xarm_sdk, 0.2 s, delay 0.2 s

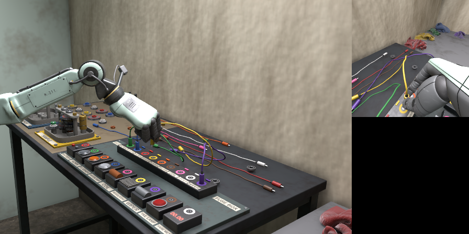R 315 -364 112, 49 -4 -87, -22 -97 -7, 0, tips 19 42 149, 22 68 151, 8 54 76, -13 52 68. Base. Camera -654 -830 476, 89 36 -27, 38 -93 2
arm.set_servo_cartesian([314.9, -363.6, 111.6, -175.2, -29.1, -14.9])
arm.set_gripper_position(0)
arm.move_thumb(18.8, 41.8, 149.1)
arm.move_index(21.6, 67.6, 151.0)
arm.move_middle(8.3, 54.2, 76.1)
arm.move_ring(-13.4, 52.0, 67.7)
base.move(0.0, 0.0, 0.0)

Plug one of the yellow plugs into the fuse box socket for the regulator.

arm.set_servo_cartesian([320.8, -361.9, 80.6, -172.6, -30.8, -18.1])
arm.move_thumb(20.2, 54.1, 145.7)
arm.move_index(23.5, 54.5, 146.6)
arm.move_middle(8.3, 54.3, 75.9)
arm.move_ring(-13.3, 51.6, 68.1)
base.move(-0.2, 0.0, 0.0)
